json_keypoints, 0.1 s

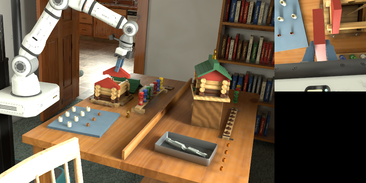R 554 84 225, -25 3 -97, 12 99 0, 23. Base. Camera 1018 -1492 654, -21 93 -32, 97 24 6
{"arm": {"points": [583.9, 79.9, 341.4, 550.8, 62.1, 225.4, 556.2, 105.1, 225.4]}, "base": [0.0, 0.0, 0.000]}

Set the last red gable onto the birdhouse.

{"arm": {"points": [571.9, 127.8, 362.3, 540.0, 121.9, 246.3, 542.5, 141.7, 246.4]}, "base": [0.1, 0.0, 0.000]}
